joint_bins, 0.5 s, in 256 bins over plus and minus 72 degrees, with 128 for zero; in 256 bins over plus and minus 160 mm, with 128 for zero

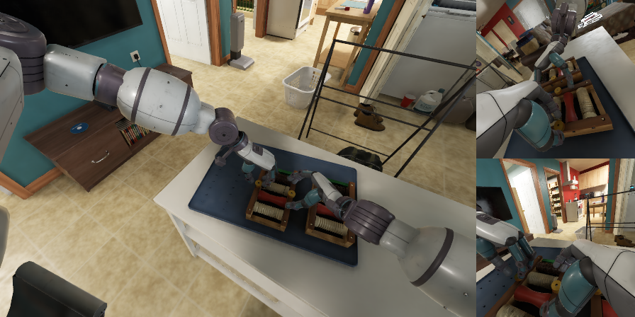R joints 63 53 -78 118 19 -29 95, 587 -14 857, -1 68 -73, 99 11 8, 82, tips 25 8 154, 33 110 155, 10 110 154. L joints 113 50 -123 114 88 -25 -14, 584 112 872, 0 0 -100, -31 95 0, 26, tips 21 -35 154, 34 -81 154, 9 -82 155. Torso joints 506. Camera 170 27 1472, 61 23 -76, 36 -93 0

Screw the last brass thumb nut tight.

128 128 128 128 128 128 128 176 128 128 128 128 128 128 128 128 128 108 134 150 140 57 102 223 56 128 128 128 128 128 128 128 128 128 128
